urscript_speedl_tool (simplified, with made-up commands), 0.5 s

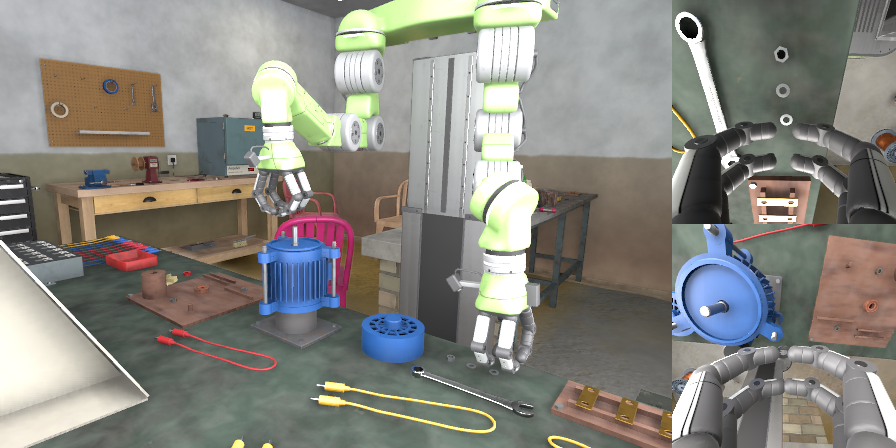R -105 146 884, 5 100 8, -84 0 55, 8, tips 18 -12 132, 18 12 131, -18 6 129, -18 -6 129. L 265 336 621, 7 100 -6, 65 0 76, 15, tips 18 16 131, 18 -15 131, -18 -15 130, -18 15 130. Base. Camera 356, 0 18 98, 100 -1 0

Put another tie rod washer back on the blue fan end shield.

right: speedl(in_tool([0.008, -0.013, 0.043, -0.06, 0.01, -0.52]), a=5)
right: rq_move(255)
right: set_thumb([0.000, 0.000, 0.000])
right: set_index([0.000, 0.000, 0.000])
right: set_middle([0.000, 0.000, 0.000])
right: set_ring([0.000, 0.000, 0.000])
left: speedl(in_tool([0.000, 0.000, 0.000, 0.00, 0.00, 0.00]), a=5)
left: rq_move(224)
left: set_thumb([0.000, 0.000, 0.000])
left: set_index([0.000, 0.000, 0.000])
left: set_middle([0.000, 0.000, 0.000])
left: set_ring([0.000, 0.000, 0.000])
set_base([0.000, 0.000, 0.000])
